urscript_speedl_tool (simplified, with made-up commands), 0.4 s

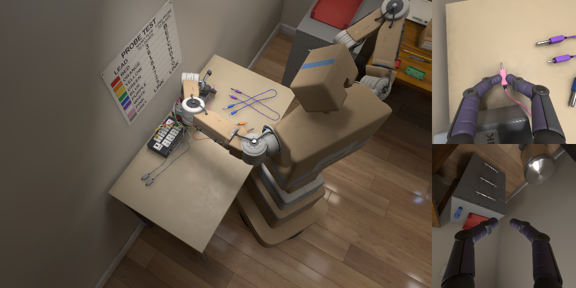R 525 1232 1088, -1 80 60, -100 0 -2, 21, tips 0 -19 146, 0 18 146. L -50 1365 980, 36 82 44, 77 0 -64, 4, tips 0 11 144, 0 -10 145. Base. Camera 1389, -2 90 43, 100 2 0

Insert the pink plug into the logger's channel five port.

right: speedl(in_tool([0.001, 0.000, -0.001, 0.00, 0.00, 0.00]), a=5)
right: rq_move(214)
right: set_thumb([0.000, 0.000, 0.000])
right: set_index([0.000, 0.000, 0.000])
left: speedl(in_tool([0.042, 0.096, -0.109, 0.08, -0.20, 0.33]), a=5)
left: rq_move(255)
left: set_thumb([0.000, 0.027, 0.020])
left: set_index([0.000, -0.034, 0.028])
set_base([0.000, 0.000, 0.000])
